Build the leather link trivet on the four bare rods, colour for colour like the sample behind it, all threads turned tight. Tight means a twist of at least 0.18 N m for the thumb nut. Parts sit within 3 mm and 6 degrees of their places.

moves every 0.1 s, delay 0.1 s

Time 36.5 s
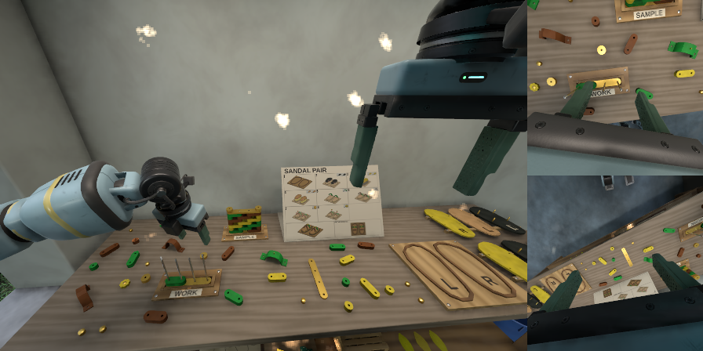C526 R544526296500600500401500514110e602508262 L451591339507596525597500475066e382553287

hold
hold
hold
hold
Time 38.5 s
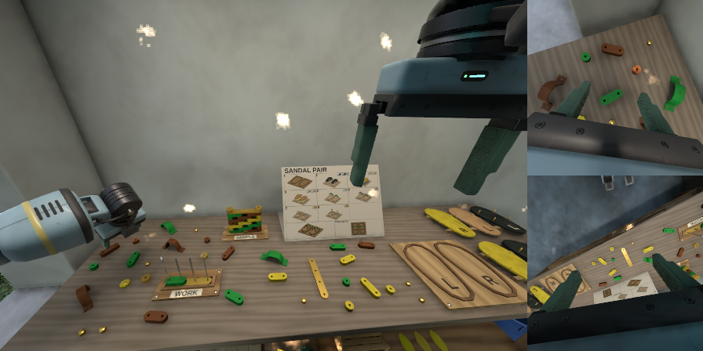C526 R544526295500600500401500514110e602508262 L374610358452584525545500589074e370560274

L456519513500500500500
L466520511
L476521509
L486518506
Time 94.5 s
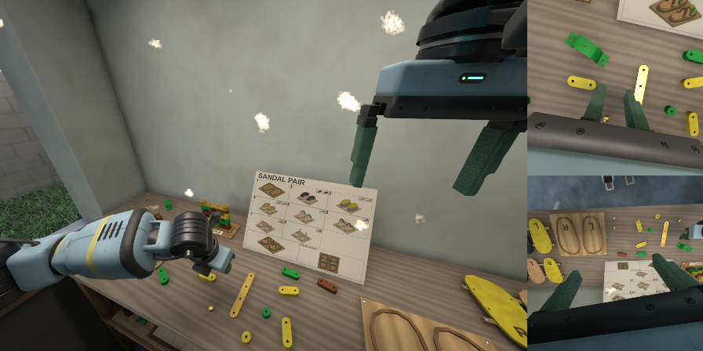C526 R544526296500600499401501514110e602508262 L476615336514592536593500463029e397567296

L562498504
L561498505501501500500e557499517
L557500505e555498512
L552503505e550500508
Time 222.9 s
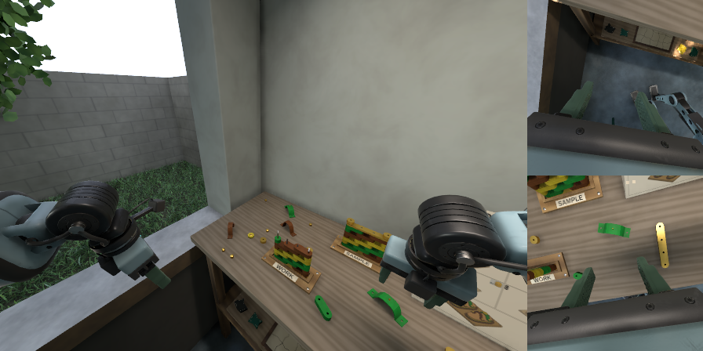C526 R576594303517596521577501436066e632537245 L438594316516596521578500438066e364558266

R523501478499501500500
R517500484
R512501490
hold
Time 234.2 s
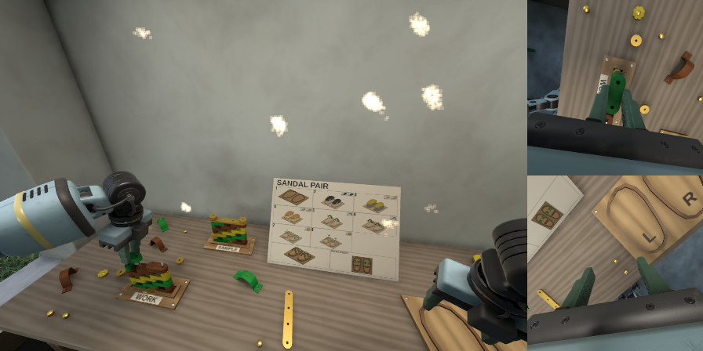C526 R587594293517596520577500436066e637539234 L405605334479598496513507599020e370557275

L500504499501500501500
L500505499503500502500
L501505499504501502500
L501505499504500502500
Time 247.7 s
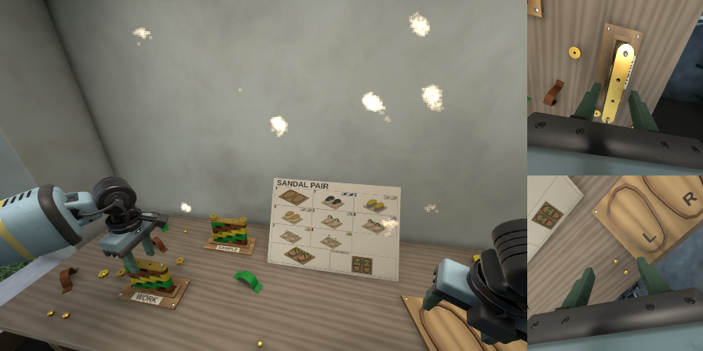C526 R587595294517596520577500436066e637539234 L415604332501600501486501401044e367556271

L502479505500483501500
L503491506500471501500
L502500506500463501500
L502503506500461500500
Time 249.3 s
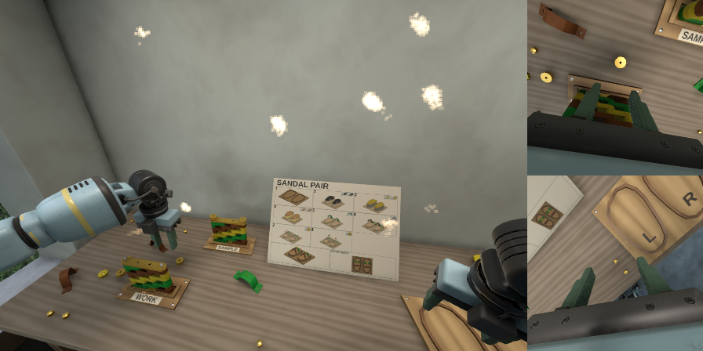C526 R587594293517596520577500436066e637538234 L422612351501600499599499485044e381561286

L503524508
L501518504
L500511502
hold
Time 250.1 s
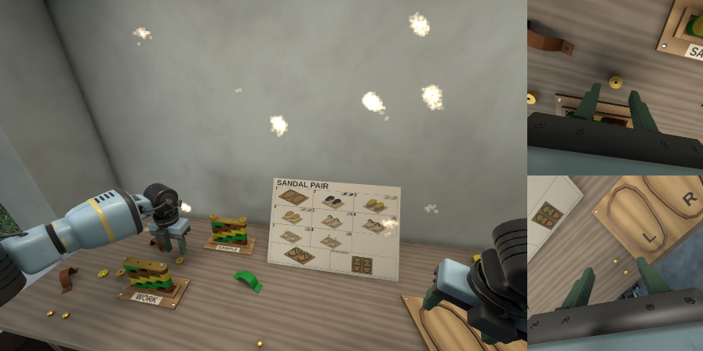C526 R587594293517596520577500436066e637539234 L424625356501600500599499484044e386566289

L501523499500500501500
L501523500
L500519499e502504500
L500513500
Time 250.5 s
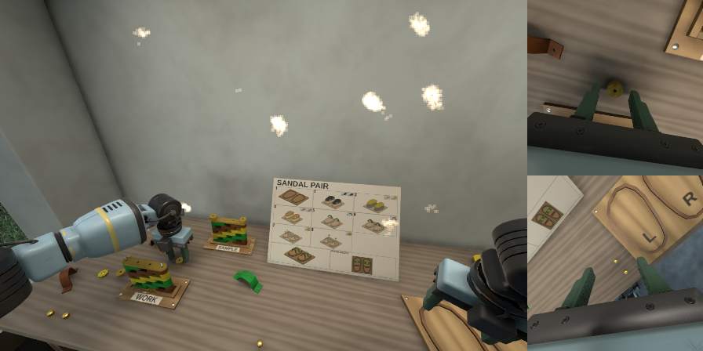C526 R587594293517596520577500436066e637539234 L425633355500600500599500484044e387569289

L500506500
hold
L500500500
hold
L500500500500500500460
L500500500500500500460
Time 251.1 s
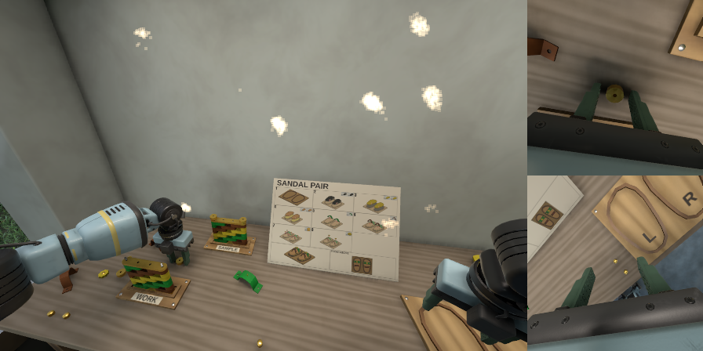C526 R587595294517596520577500436066e637539234 L425636356500600500599500484044e387570289

L500500500500500500461
hold
L500498500
L500490500
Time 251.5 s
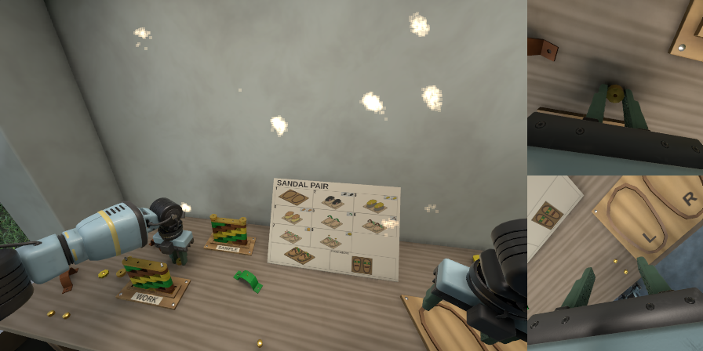C526 R587595294517596520577500436066e637539234 L425636356500600500599500484025e387570289

L500480500500498500500
L500470499500491500500
L500463498500483500500
L501463496500472500500
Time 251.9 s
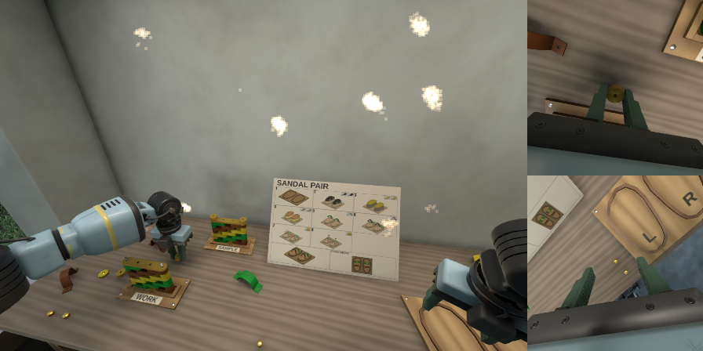C526 R587595294517596520577500436066e637539234 L424626355500600500600500494025e385565288

L502467493500464500500
L503470491500461501500
L503473490500460501500
L503474490500460500500
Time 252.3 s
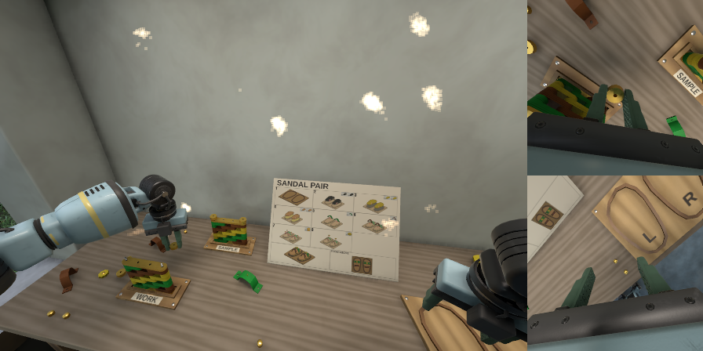C526 R587595294517596520577500436066e637539234 L426612352500600500590500545025e383561287

L503474489500460500500
L504475486500460500500e494489496
L505478483500461501500
L506485477500465501500
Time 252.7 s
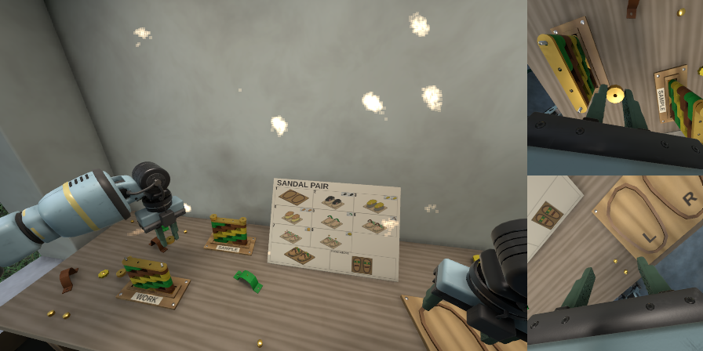C526 R587595294517596520577500436066e637539234 L427602348501600501555499583025e381559286

L508494473500470500500
L508502471500482500500
L507507472499493500500
L506508478
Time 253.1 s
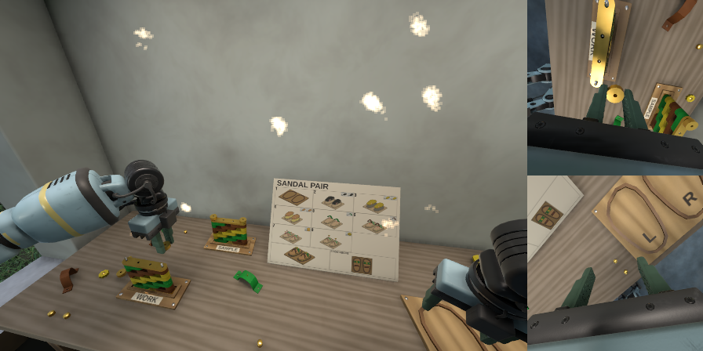C526 R587595294517596520577500436066e637539235 L431599335500600501516499599025e376558281

L505507485
L503504492
hold
hold
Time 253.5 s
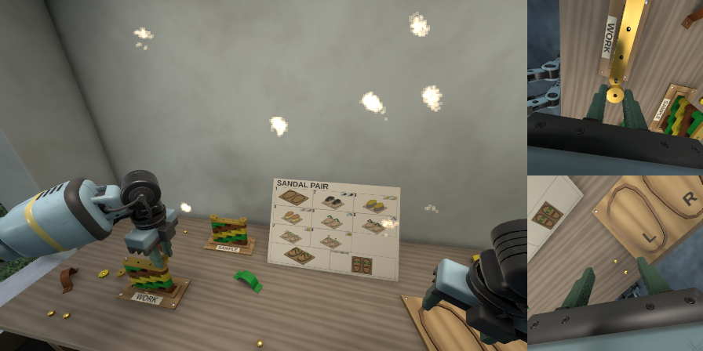C526 R587595294517596520577500436066e637539235 L432602330500600500515500599025e375559280

hold
L499500500
L497500501501500499500
L495500501
L495501500501500499500
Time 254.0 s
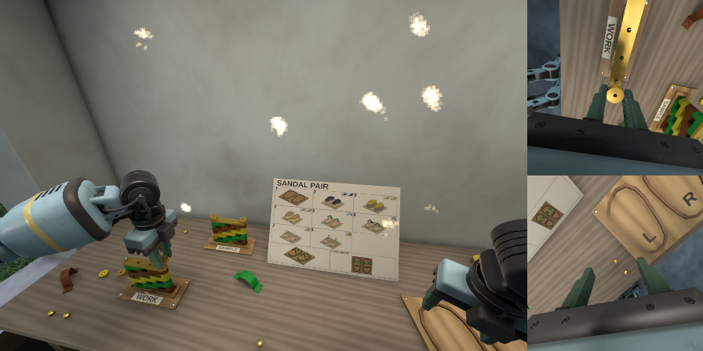C526 R587595294517596520577500436066e637539234 L431602330501600501515499599025e374559278

L496502500
L497502501
L498502501
L499503500501500500500
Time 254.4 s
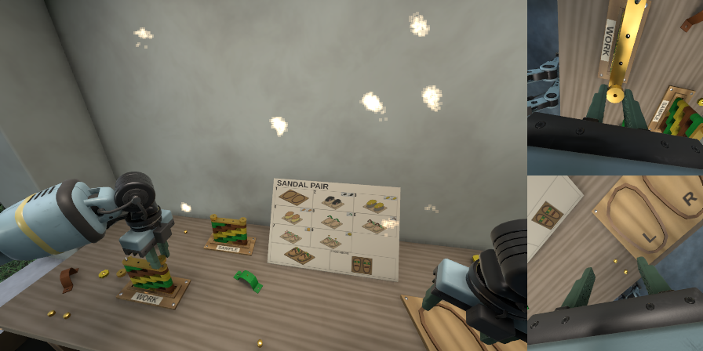C526 R587595294517596520577500436066e637539234 L430602330501600502515498599025e373559277

L499503500
L499503500
L500504500
L500504500
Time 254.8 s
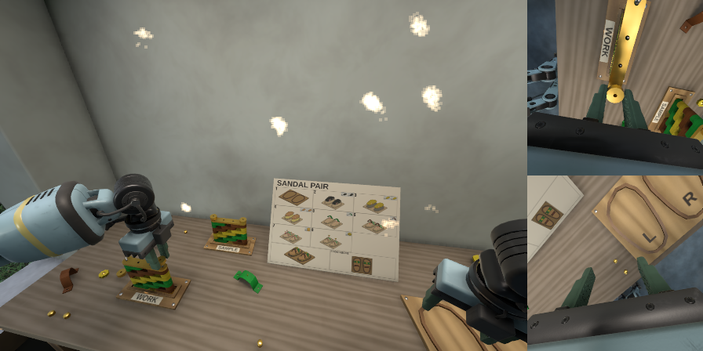C526 R587595294517596520577500436066e637539235 L429604330501600503515497599025e372559277

L500504500
L500503500
L500503500
L500503500
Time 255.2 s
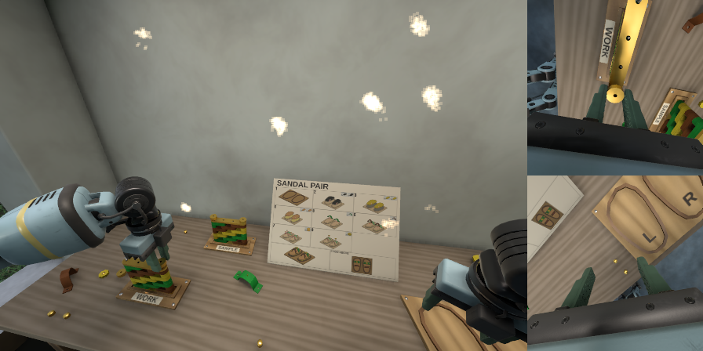C526 R587595294517596520577500436066e637539235 L429605330501600503515497599025e372560277

L500503500
L500500500
hold
hold
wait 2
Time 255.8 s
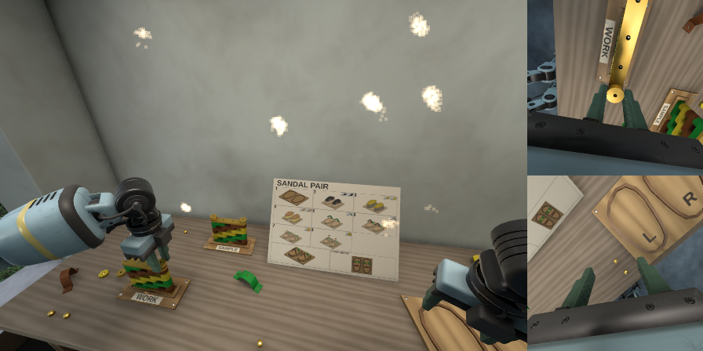C526 R587595294517596520577500436066e637539235 L429606330501600503515497599025e372560277

hold
L500500500500522500500
L500500500500545500500
L500500500500554501500
L500500500500554501500
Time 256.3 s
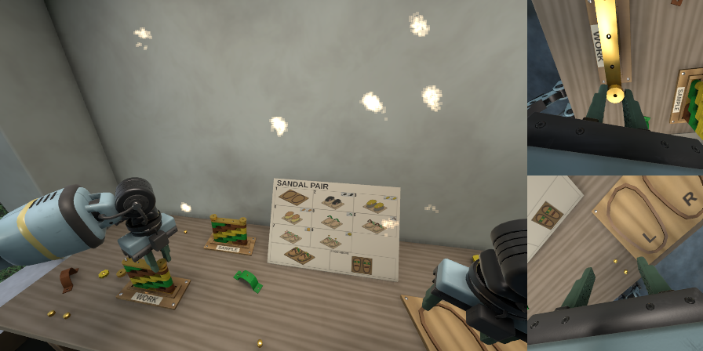C526 R587595294517596520577500436066e637539235 L429606330501600502562498578025e372561277

L500500500500553500500
L500500500501554500500e499496499
L500500500501554500500
L500500500501553501500
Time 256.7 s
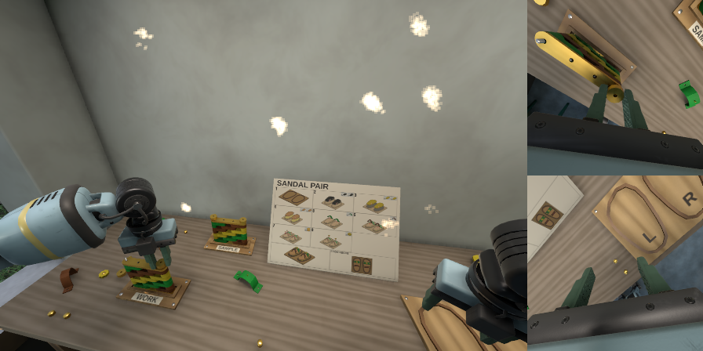C526 R587595294517596520577500436066e637539235 L429606330501600502600499510025e372560277

L500500500501554501500
L500500500500554500500
L500500500500554501500
L501500500500554501500e500497501
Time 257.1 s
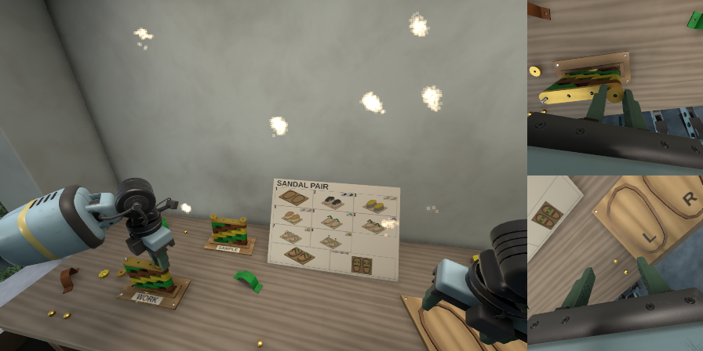C526 R587595294517596520577500436066e637539235 L429606330501600502576501435025e372560277

L501500500501554501500
L500500500501554501500
L500500500500554501500
L500500500500554501500
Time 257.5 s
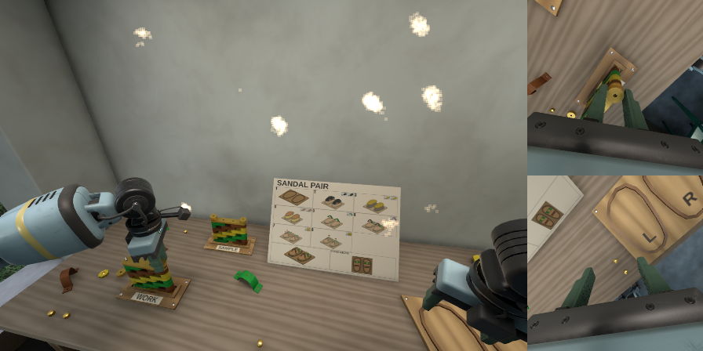C526 R587595294517596520577500436066e637539234 L429606330501600503506503400025e372559277

L501500500501554501500
L501500500501554501500e500497500
L501500500500554501500
L501500500500553500500
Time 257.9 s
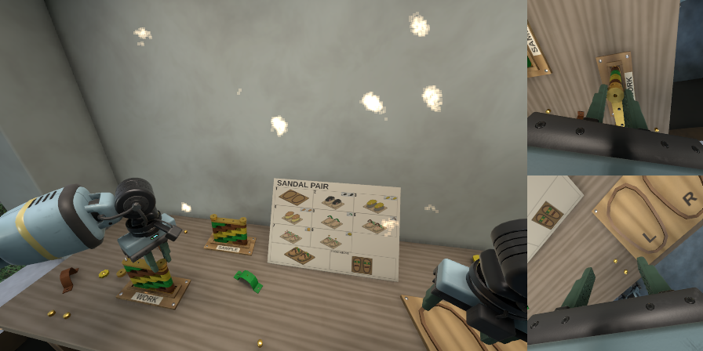C526 R587595294517596520577500436066e637539235 L429606330501600503432503427025e372559277

L500500500500554500500
L500500500501554500500
L500500500501554501500e500497500
L500500500500554501500
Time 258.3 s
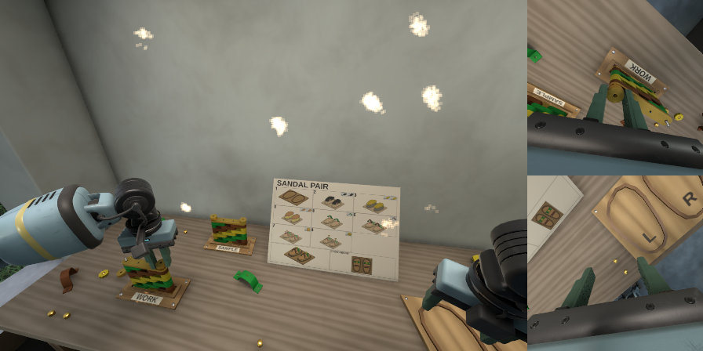C526 R587595294517596520577500436066e637539235 L429606330501600503400501498025e372559276

L500500501500554500500
L500500500500550501500
L500500500501532500500
hold
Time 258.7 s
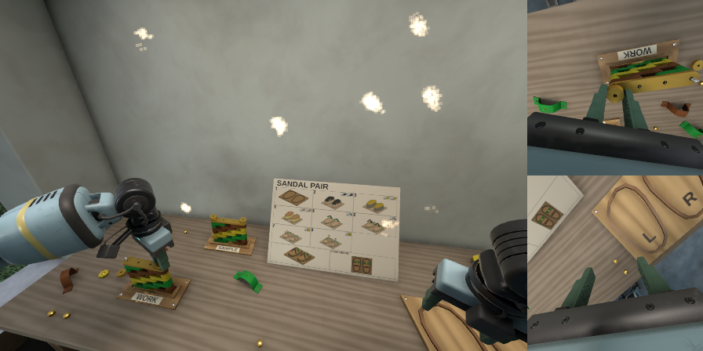C526 R587595294517596520577500436066e637539235 L430606330502600503420500560024e372559276

hold
L500500500500500501500
hold
hold
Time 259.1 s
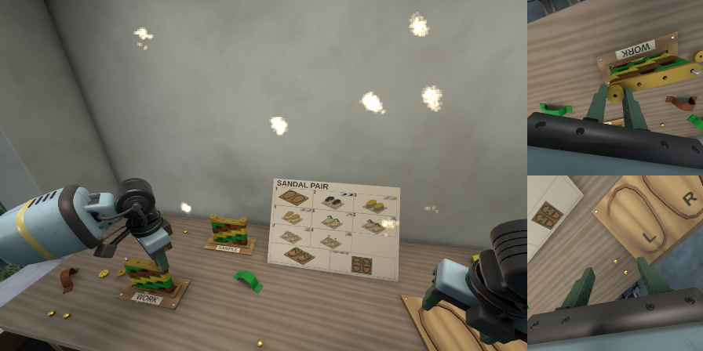C526 R587595294517596520577500436066e637539235 L430606330502600503421500562024e372559276

L500500500500477500510
L500500500499454499508e500499500
L500500500499446499500
L499500500500446500500
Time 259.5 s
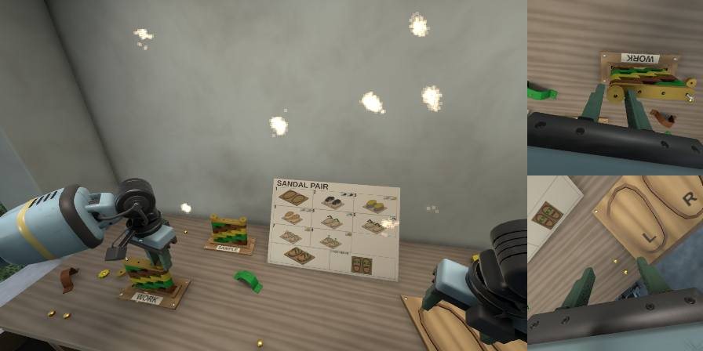C526 R587595294517596520577500436066e637539235 L430606330502600503401502513032e372559277

L500501500500445500500
L500500500500445499500e500499500
L500499500500445499500
L500499500500445499500
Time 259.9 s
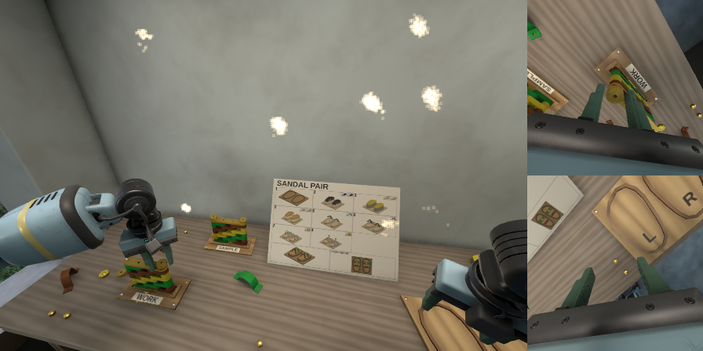C526 R587595294517596520577500436066e637539235 L429606330501600503423503436032e372559277

L500500500500445499500
L500500500500445499500
L500501500499446499500e499497500
L500501500499445499500
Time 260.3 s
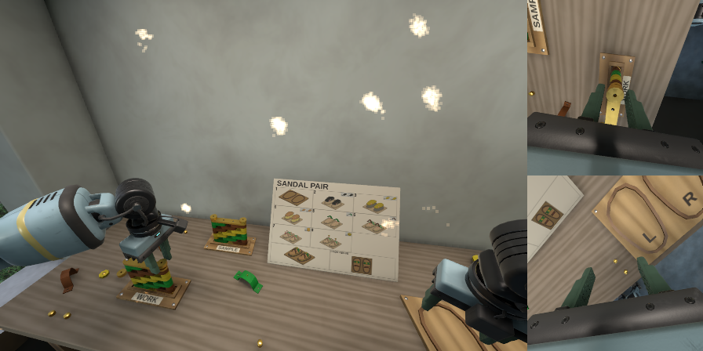C526 R587595294517596520577500436066e637539235 L430606330501600503484503401032e372560277

L500499500500445499500
L500499500500444499500
L499500500500445499500
L500500500500445499500
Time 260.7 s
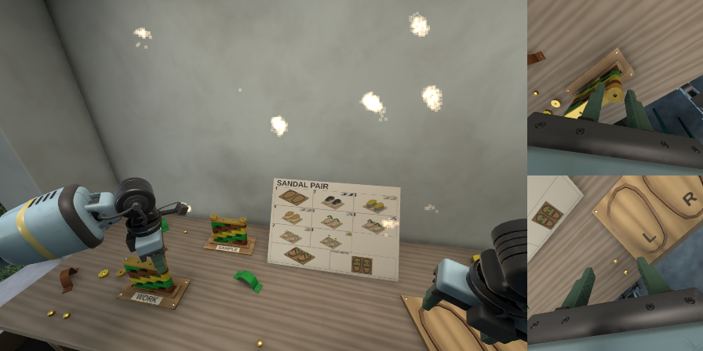C526 R587595294517596520577500436066e637539234 L429606330501600503570501428032e372559277

L500500500499445499500
L500501500499445499500
L500500500500445499500e500498500
L501500500500445500500
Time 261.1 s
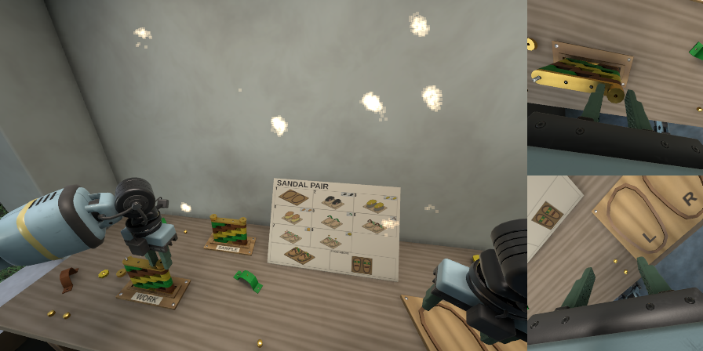C526 R587595294517596520577500436066e637539234 L429606330502600503600498502032e372560276

L500500500500445499500
L500501500499445499500
L500500500499445499500
L500500500499445499500
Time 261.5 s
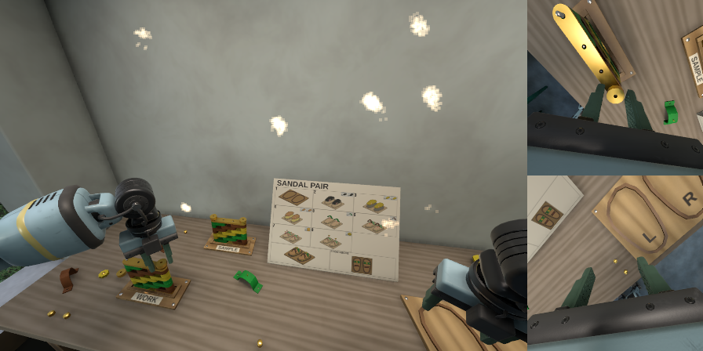C526 R587595294517596520577500436066e637539235 L429606330502600502573497568032e372560277

L500500500500446499500e500498500
L500500500500445500500
L500499500500445499500
L500500500499449499500
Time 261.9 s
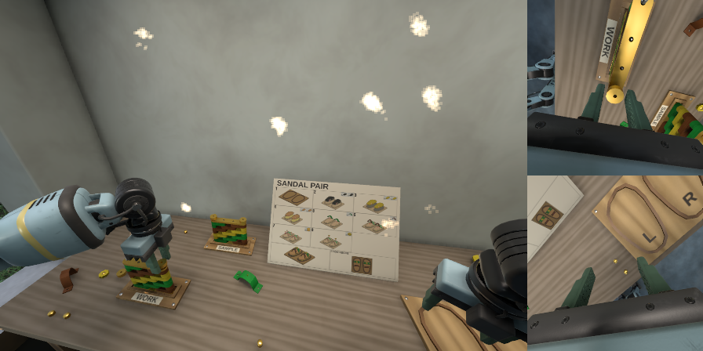C526 R587595294517596520577500436066e637539235 L429606330502600503491497600032e372561276

L500500500499468499500
L501500500500488500500
hold
hold
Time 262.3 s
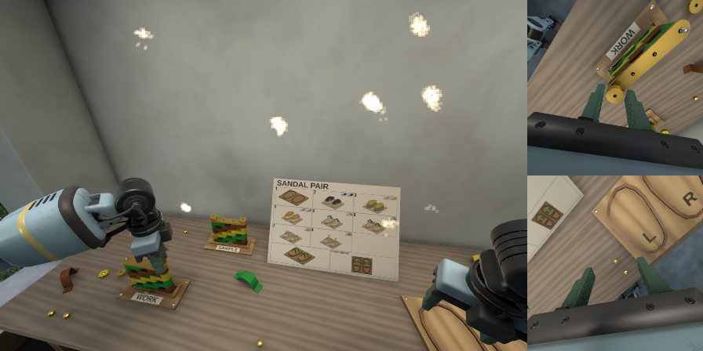C526 R587595294517596520577500436066e637539235 L430606330502600503462498593032e372561277

L500500500500523500467
L500500500500546501500e499497500
L499500500500554501500
L499500500500555501500
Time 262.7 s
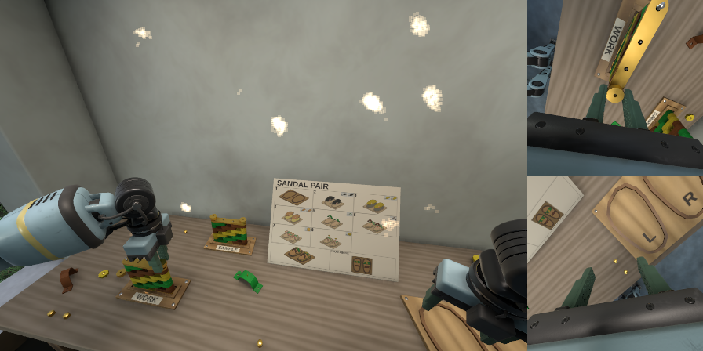C526 R587595294517596520577500436066e637538234 L430606330502600502505498600025e372560277

L499500500501556501500
L500500500501555501500
L500500500501555501500e500497500
L500500500501556501500
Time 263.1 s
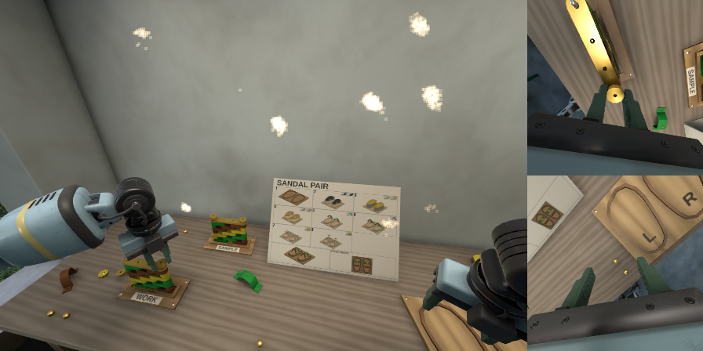C526 R587595294517596520577500436066e637539234 L430606330501600502583498556024e372560277

L500500500501555501500
L500500500500555501500
L500500500500555501500
L500500500500555501500e500497500
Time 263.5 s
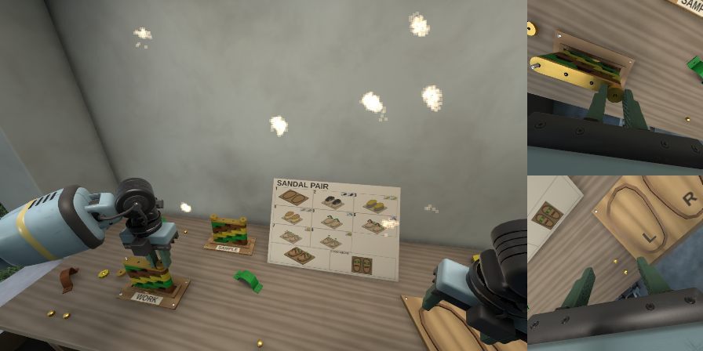C526 R587595294517596520577500436066e637539234 L430606330501600503598499478024e372560277

L500500500500556501500
L500500500501555501500
L500500500501555501500
L500500500501555501500
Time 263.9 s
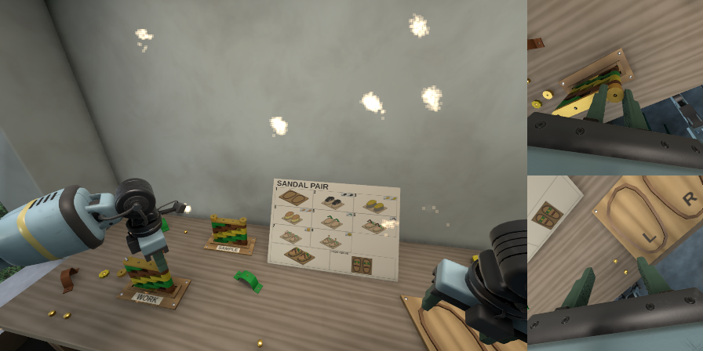C526 R587595294517596520577500436066e637539235 L429606330502600503550502413024e372560277

L500501500500555501500e500497501
L500501501501555501500
L500501500501555501500
L500500500501556501500
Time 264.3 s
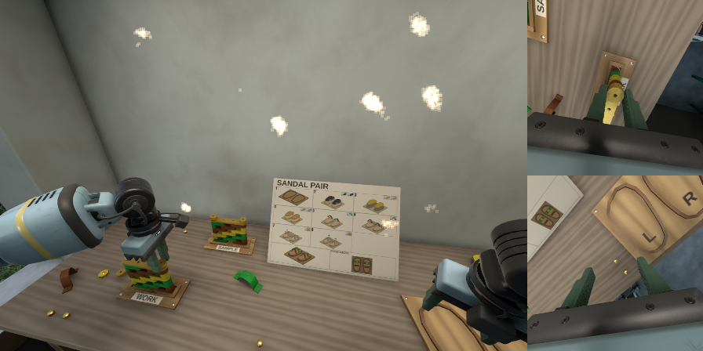C526 R587595294517596520577500436066e637539234 L429606330502600503470503405024e372559276

L500501500501555501500
L500501501501555501500
L500501501501555501500e500497500
L500501500500555501500
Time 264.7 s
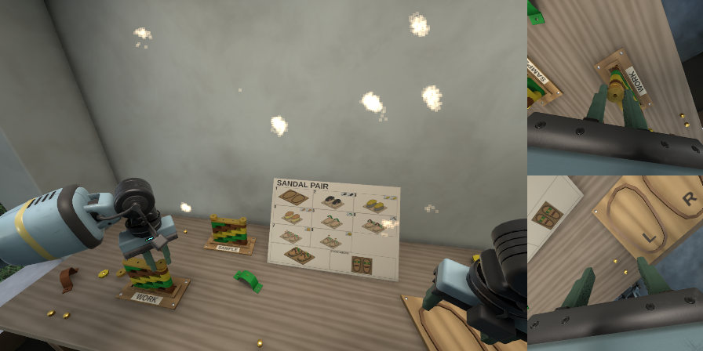C526 R587595294517596520577500436066e637539235 L429606330501600503410503457024e372559277

L500501500500555501500
L500501500500555501500
L500500500500555501500
L500500500500552501500
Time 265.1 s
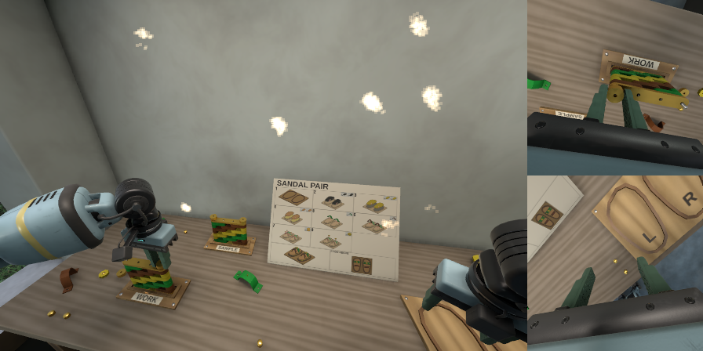C526 R587595294517596520577500436066e637539235 L429606330502600503407501537024e372559277

L500500500500532500500e500498500
L500500500500512500500
hold
hold
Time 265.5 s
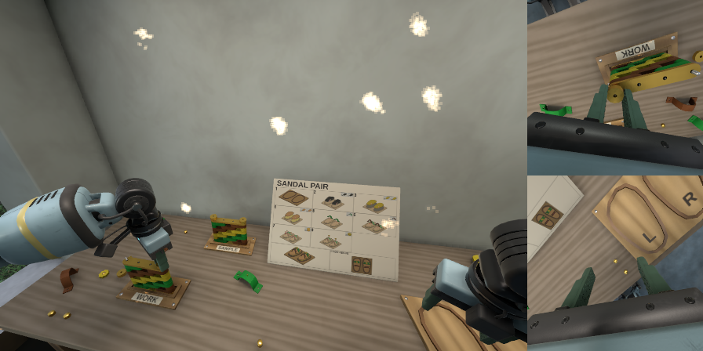C526 R587595294517596520577500436066e637539235 L429606330502600502421500562023e372559277

L500500500500477500510
L500500500500454499500
L500500500500446499500
L500500500500446499500e500498500
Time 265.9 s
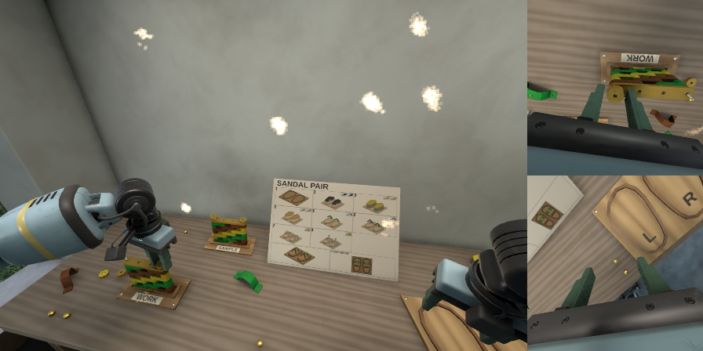C526 R587595294517596520577500436066e637539235 L429606330502600503401501513033e372559276

L500500500500445499500
L500500500499445499500
L500501500499445499500
L500500500499444500500
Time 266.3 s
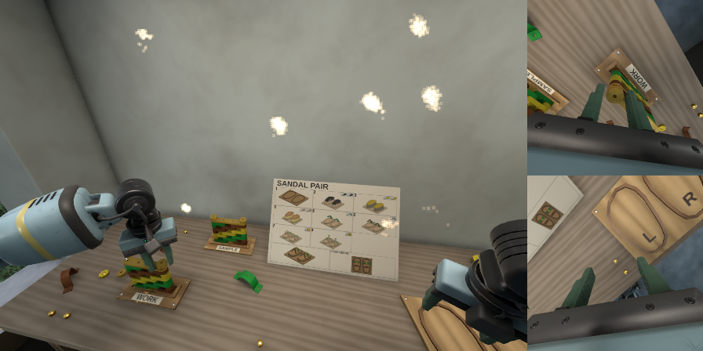C526 R587595294517596520577500436066e637539235 L430606330502600503423503437033e372559277

L500499500500444500500e499497500
L500500500500445499500
L500500500500446499500
L500500500499445499500
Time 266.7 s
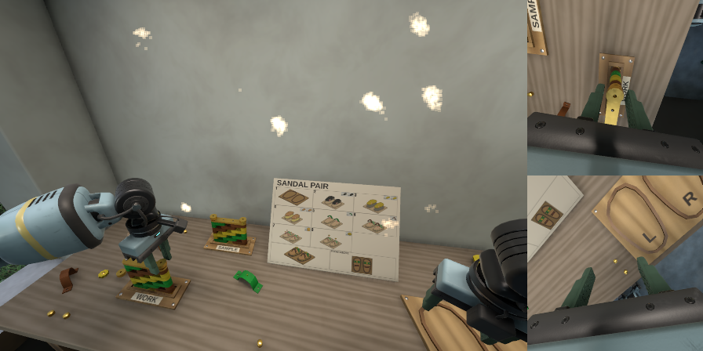C526 R587595294517596520577500436066e637539234 L430606330501600503494503400033e372559277

L500500500499445499500
L500500500500445499500
L500500500500445499500
L500500500500445499500e500499500
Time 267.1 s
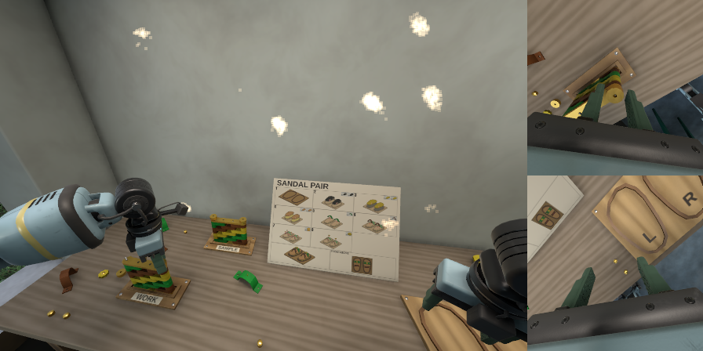C526 R587595294517596520577500436066e637539234 L430606330502600503569501428033e372560276

L500500500499445500500
L500500500499445500500
L500500500500445499500
L500500500500444499500
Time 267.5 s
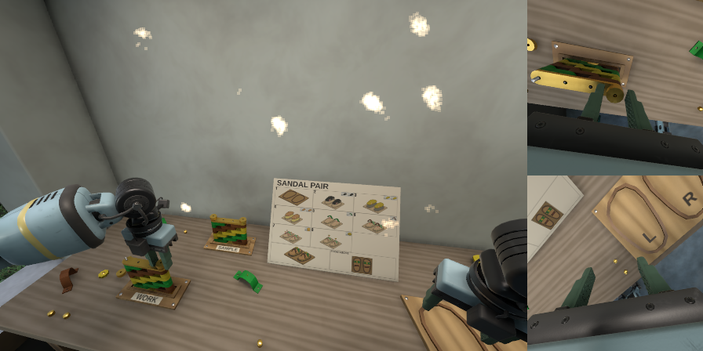C526 R587595294517596520577500436066e637539234 L429606330501600502600499501033e372560277

L500500500500445499500e500498500
L500500500499445499500
L500500500499445499500
L500501500499445499500
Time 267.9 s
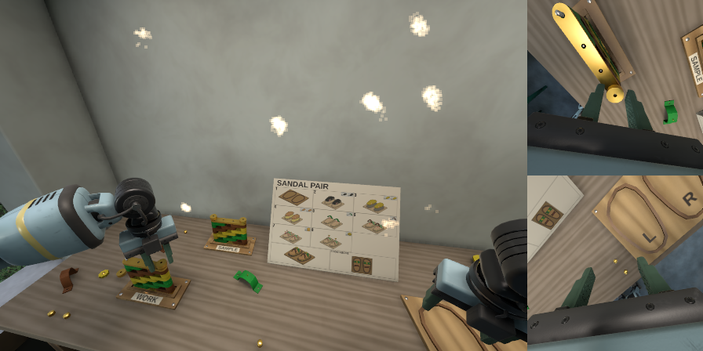C526 R587595294517596520577500436066e637539234 L429606330502600502567497574033e372560276

L500500500500445500500
L500500500500446500500
L500500500500445499500e500498500
L500500500499449499500
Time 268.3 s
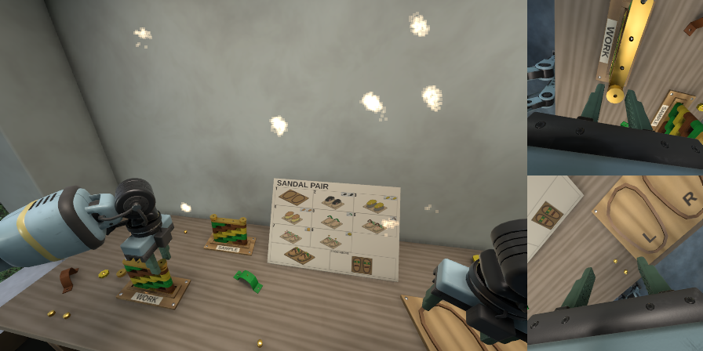C526 R587595294517596520577500436066e637539234 L429606330501600503501497600033e372561277

L500499500499468499500
L500500500500488500500
hold
hold
